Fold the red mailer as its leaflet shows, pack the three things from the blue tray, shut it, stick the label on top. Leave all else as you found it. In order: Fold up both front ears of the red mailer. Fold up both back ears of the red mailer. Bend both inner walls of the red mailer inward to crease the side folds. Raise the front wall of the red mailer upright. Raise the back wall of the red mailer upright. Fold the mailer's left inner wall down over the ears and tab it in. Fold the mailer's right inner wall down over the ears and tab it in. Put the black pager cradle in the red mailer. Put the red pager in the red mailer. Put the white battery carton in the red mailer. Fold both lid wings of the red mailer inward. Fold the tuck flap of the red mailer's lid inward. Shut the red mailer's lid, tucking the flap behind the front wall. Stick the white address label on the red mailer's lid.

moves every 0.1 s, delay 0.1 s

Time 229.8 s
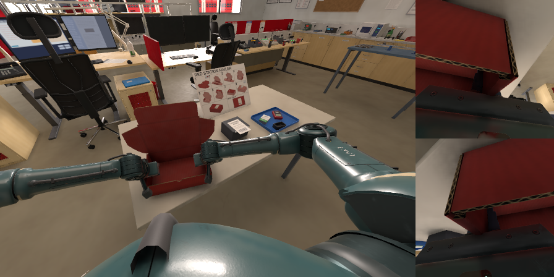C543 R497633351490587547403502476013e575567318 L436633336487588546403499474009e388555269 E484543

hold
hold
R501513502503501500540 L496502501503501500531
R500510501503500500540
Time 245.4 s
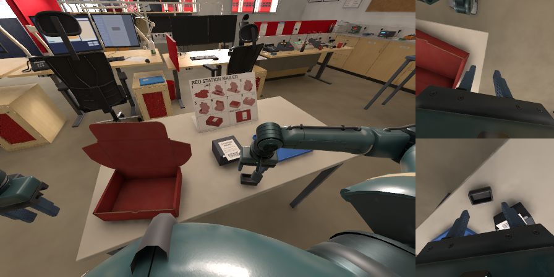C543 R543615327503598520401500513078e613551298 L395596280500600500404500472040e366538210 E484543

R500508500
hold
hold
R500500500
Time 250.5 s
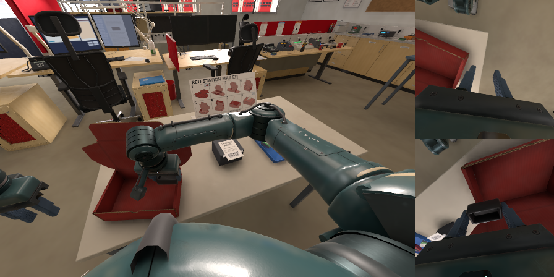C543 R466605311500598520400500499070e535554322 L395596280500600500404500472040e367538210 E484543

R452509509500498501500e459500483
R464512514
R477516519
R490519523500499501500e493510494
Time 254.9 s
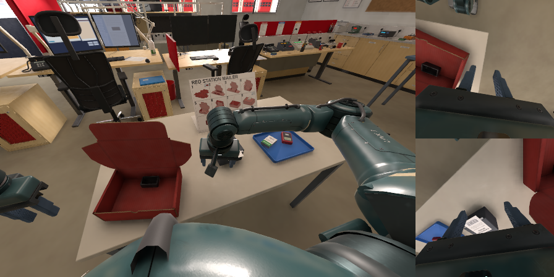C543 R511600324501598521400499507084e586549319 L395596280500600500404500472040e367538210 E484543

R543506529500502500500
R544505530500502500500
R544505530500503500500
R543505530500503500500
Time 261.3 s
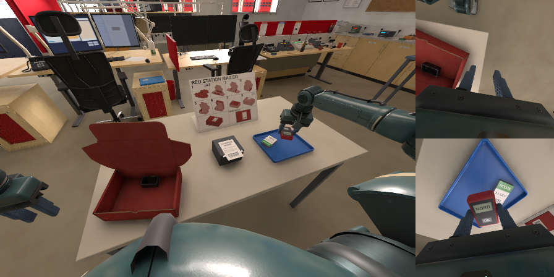C543 R593610375505598521403500525052e616546294 L395596280500600500404500472040e367538210 E484543

R461494463499497500500
R460494463499497501500e506494492
R460494463500497501500
R460493462500497500500
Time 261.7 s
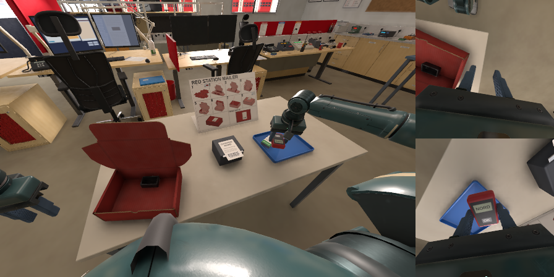C543 R575607359505598521402500521052e620544289 L395596280500600500404500472040e367538210 E484543

R460494463499497500500
R460494464499497501500
R458495465499497501500
R458496468499497500500
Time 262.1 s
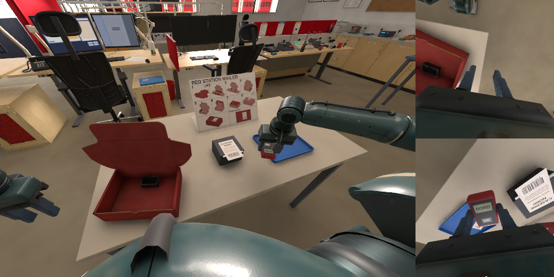C543 R558604342503598521401500517052e619545290 L395596280500600500404500472040e367538210 E484543

R456496471500497500500e480503526
R455497474500497500500e475504530
R454499476500497500500
R453500478499497500500
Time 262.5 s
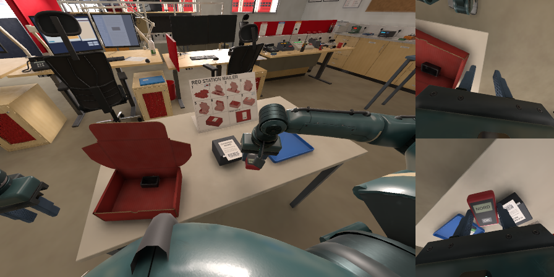C543 R539602329503598521401500512052e611547301 L395596280500600500404500472040e367538210 E484543

R451501481499497500500
R449502483500497500500
R449504485500497500500
R448504487500497501500e445506522
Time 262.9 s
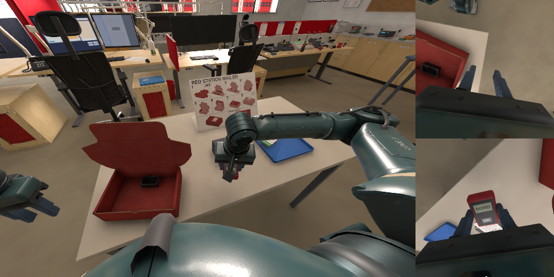C543 R517603320502598521400501508052e591552316 L395596280500600500404500472040e367538210 E484543

R447504488500497501500
R448504488500496500500
R448504488500496500500
R447504488500497501500
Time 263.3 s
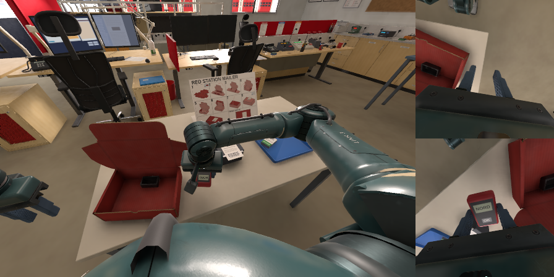C543 R494605314501598520400501503052e565555324 L395596280500600500404500472040e367538210 E484543

R447505487500497501500
R448505487501497500500e446501494
R449505488501497500500e450499491
R451506490500497501500e455500488
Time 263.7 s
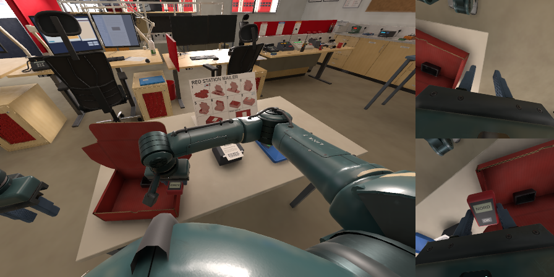C543 R470607308501598521400501499052e541557323 L395596280500600500404500472040e367538210 E484543

R463513492500497501500
R480522496
R493521499
R499510500
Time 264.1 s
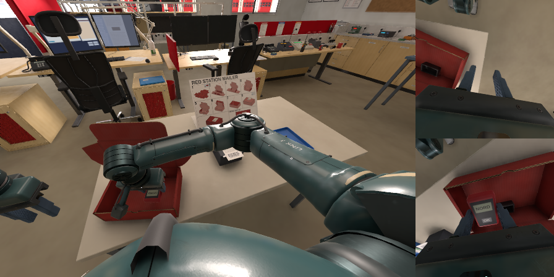C543 R454613304500598521400501495052e526560318 L395596280500600500404500472040e367538211 E484543

R500502500
hold
hold
R501515500
R501530500
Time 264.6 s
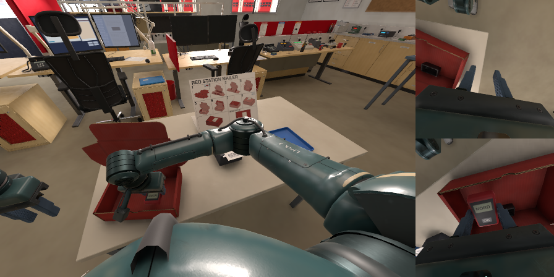C543 R454616304499598521400500495052e526561317 L395596280500600500404500472040e367538210 E484543

R500536500
R500533500
R500524500e500508497
R500513500
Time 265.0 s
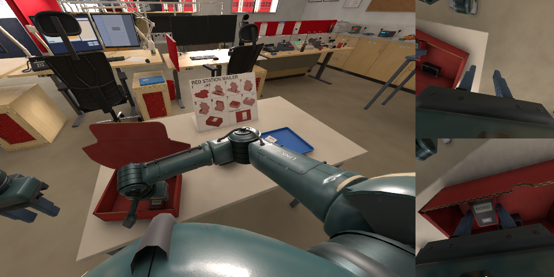C543 R454630304499598521400500495052e526568315 L395596280500600500404500472040e367538210 E484543

R500504500
R500502500
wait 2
R500502500500500500520
hold
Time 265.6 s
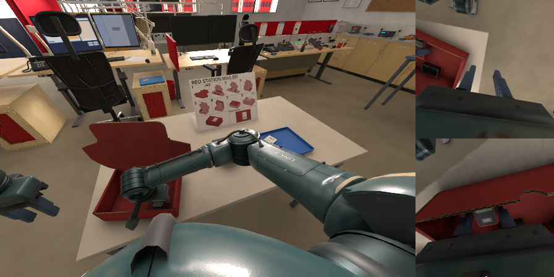C543 R454633304499598521400500495052e526569314 L395596280500600500404500472040e367538211 E484543

R500502500
hold
hold
hold
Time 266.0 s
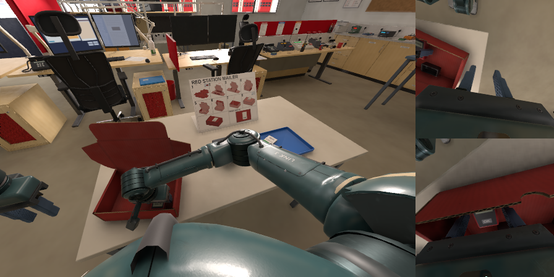C543 R454633304499598521400500495072e526569314 L395596280500600500404500472040e367538210 E484543

R500488500
R500466500
R501452500
R502449500e500475509
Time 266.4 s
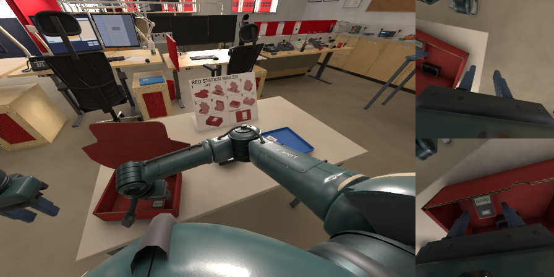C543 R454624304499598521400500495072e526566316 L395596280500600500404500472040e367538210 E484543

R509456502500502500500e506478509
R522469505500504500500e520486511
R536482508499507500500e531492512
R546490510499509500500e541498511
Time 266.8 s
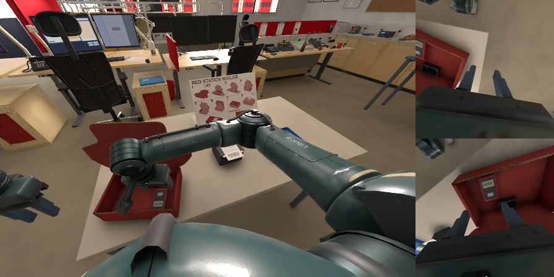C543 R461607306499598521400499499072e530558320 L395596280500600500404500472040e367538211 E484543

R551493511500509499500e547492511
R551495511500509499500e548485509
R551495511500509499500e550488505
R552496511500509500500e553492500
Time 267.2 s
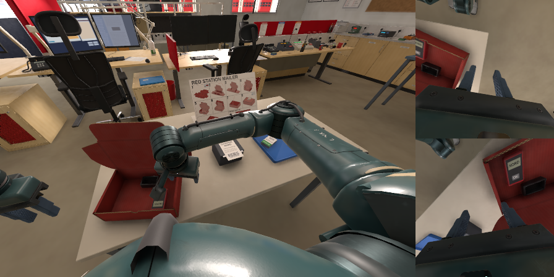C543 R483604311502598521401499513072e550554325 L395596280500600500404500472040e367538210 E484543

R551496512500510500500e552495495
R550496513499510499500
R549497514499509499500
R548498517500509499500
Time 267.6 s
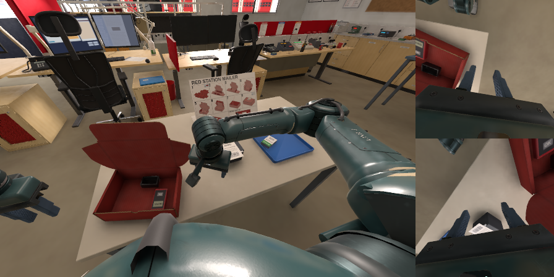C543 R506602317505598520404500528072e574551323 L395596280500600500404500472040e367538210 E484543

R546499520500509500500
R544500523500509500500
R542501526500509499500
R541503528500508499500
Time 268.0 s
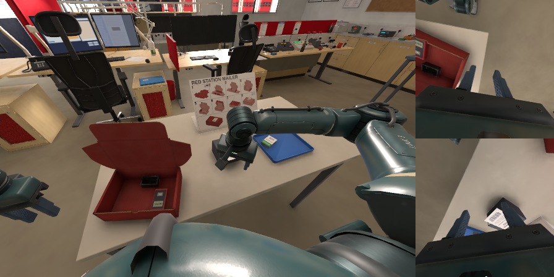C543 R526602326508598519409500541072e595549314 L395596280500600500404500472040e367538210 E484543

R539504530500508500500e528494479
R538505533500508500500e521497482
R536506536500508500500
R535507538501508500500
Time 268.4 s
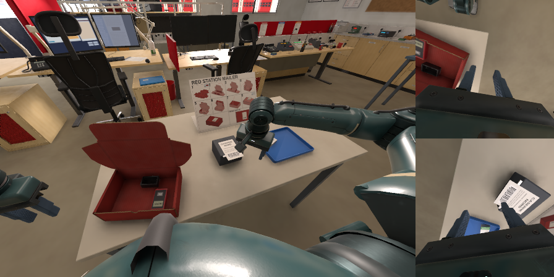C543 R543604340510598517414500552072e607547305 L395596280500600500404500472040e367538210 E484543

R535507538501508499500
R535508538500508499500
R534508539500508500500
R534507539501508500500
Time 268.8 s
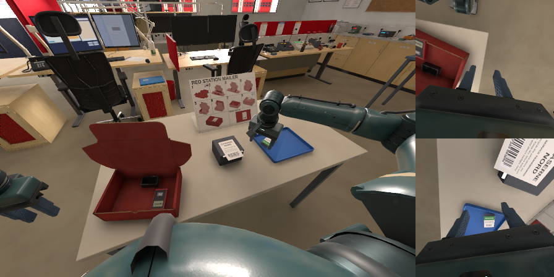C543 R559607358513598516422500562072e610548301 L395596280500600500404500472040e367538210 E484543

R534507539501508500500
R534507538501508500500e492501508
R533509537501508500500e489500511
R530512535500507499500
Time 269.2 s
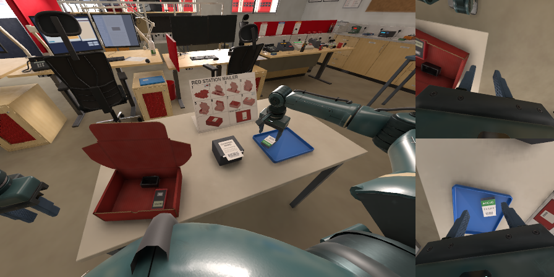C543 R575611375514598514430500572072e608549303 L395596280500600500404500472040e367538210 E484543

R521513526500505499500
R509514512501502500500
R501511503
hold
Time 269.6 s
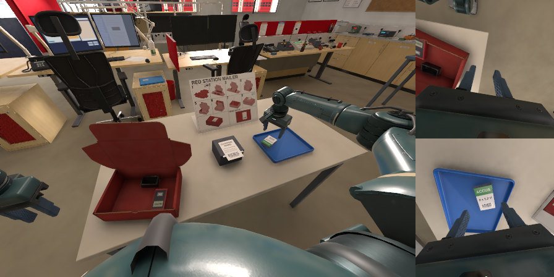C543 R582616384515598513435500576072e603550308 L395596280500600500404500472040e367538210 E484543

hold
hold
hold
R504515504500501500500
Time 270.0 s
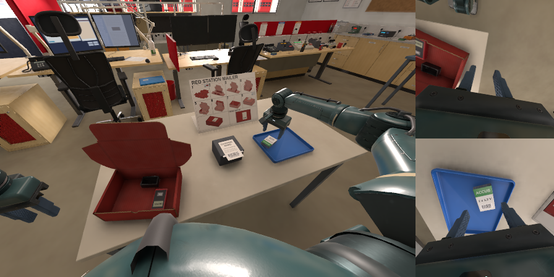C543 R582617384515598514434500575072e603551308 L395596280500600500404500472040e367538210 E484543

R507530508
R504534506
R501529502
R500520499
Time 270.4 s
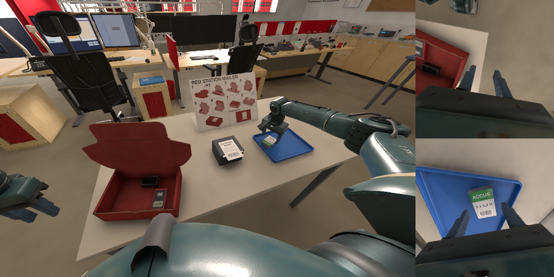C543 R584629386516598513435500576072e599555309 L395596280500600500404500472040e367538210 E484543

R500511500
R500504500
R500501500
hold
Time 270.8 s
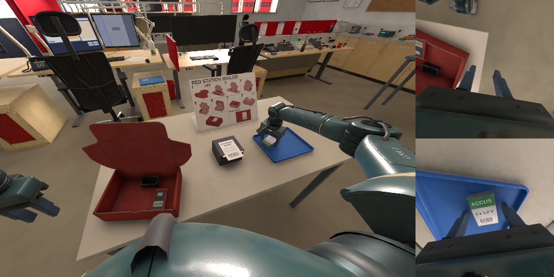C543 R584633386516598513435500576072e598558310 L395596280500600500404500472040e367538210 E484543

hold
R500500500500501500497
R500500500500501500496
R500500500500500500497
hold
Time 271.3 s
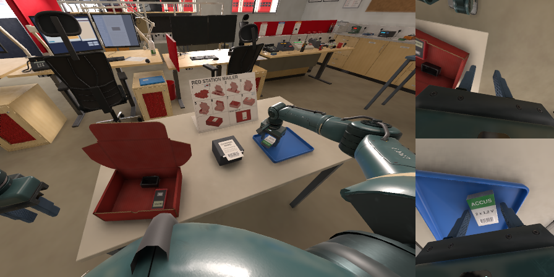C543 R584634386516598513436500577066e598558310 L395596280500600500404500472040e367538210 E484543

R500500500500500500497
hold
R500500500500500500497
hold
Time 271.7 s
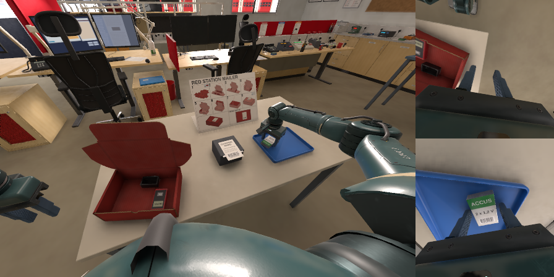C543 R584634386516598513436500577063e598558310 L395596280500600500404500472040e367538210 E484543

R500500500500500500497
hold
R500500500500500500497
hold
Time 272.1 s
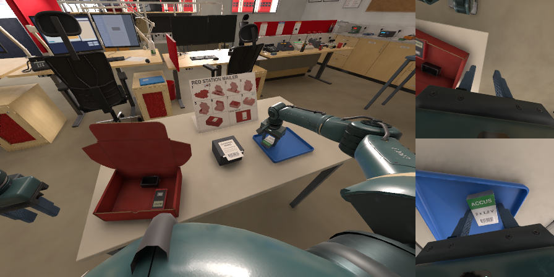C543 R584634386516598513436500577054e598558310 L395596280500600500404500472040e367538210 E484543

R500500500500500500497
hold
R500500500500500500497
hold
R500497500
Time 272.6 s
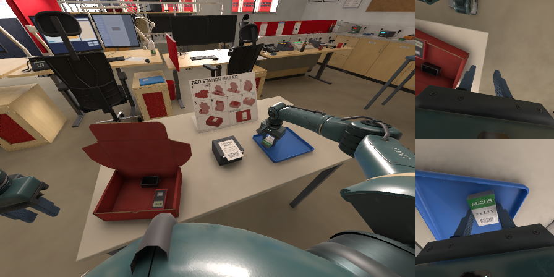C543 R584634386516598513436500577050e598558310 L395596280500600500404500472040e367538210 E484543

R500485500
R500472500
R499467499500499500500e509485497
R498468497e509484497
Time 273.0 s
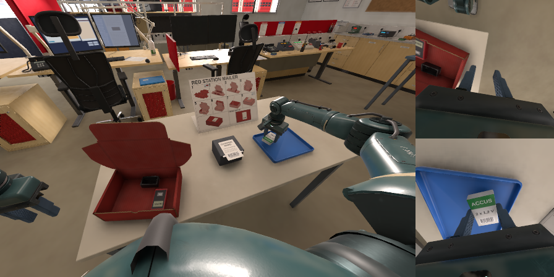C543 R584625386516598514435500576050e600556309 L395596280500600500404500472040e367538210 E484543

R495471492499497500500
R492476485498493500500
R487481476498489501500
R482486469497486501500
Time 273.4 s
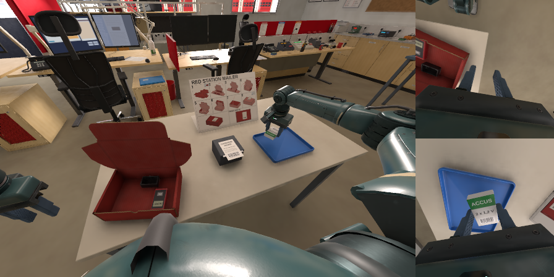C543 R581613381514598513429501571050e604549307 L395596280500600500404500472040e367538210 E484543

R479489464496484501500
R478491462496483501500
R478492461496482501500
R478491461496482502500
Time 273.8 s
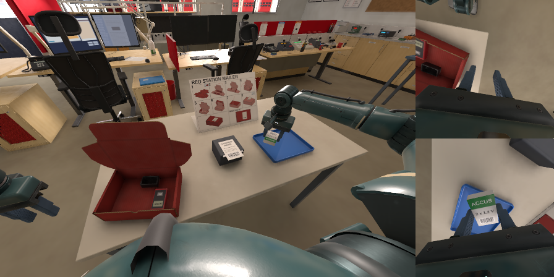C543 R572608365510599512414503551050e612547300 L395596280500600500404500472040e367538210 E484543

R478491461496482502500
R478492461496482501500
R478492461496483501500
R477491461496483502500
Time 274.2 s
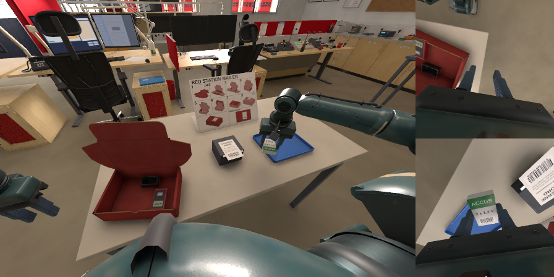C543 R562604347506599509403503526050e617545294 L395596280500600500404500472040e367538210 E484543

R478491461496482502500
R478491461496482501500e502495498
R478491461496483501500
R478491461496483501500
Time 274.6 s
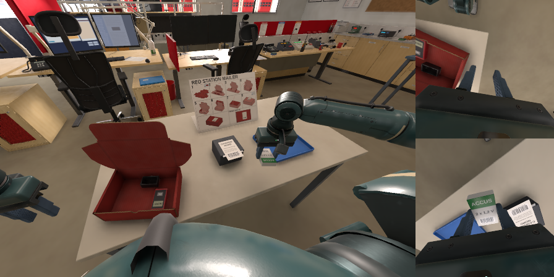C543 R553600330502600505400502498050e618544292 L395596280500600500404500472040e367538210 E484543

R479491461496482501500
R480491464496483501500
R488494478498490501500
hold
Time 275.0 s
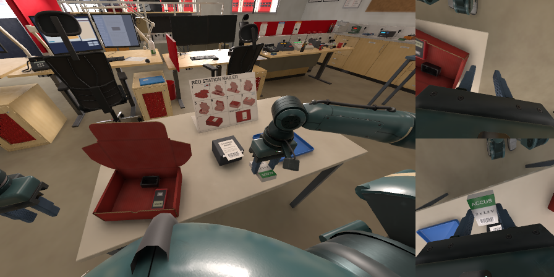C543 R544596313500600500404501473050e617543294 L395596280500600500404500472040e367538210 E484543

hold
hold
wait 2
R500500500 B500501499
B499504498
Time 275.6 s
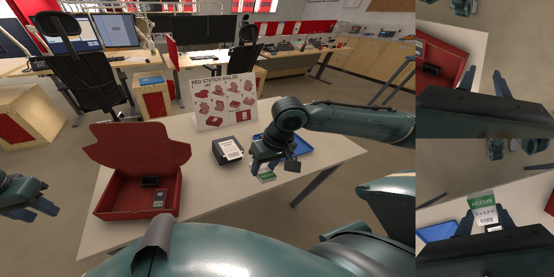C543 R544596313500600500404500473050e617543294 L395596280500600500404500472040e367538210 E484543

B497509496
B495514494
B494519492
B494522490
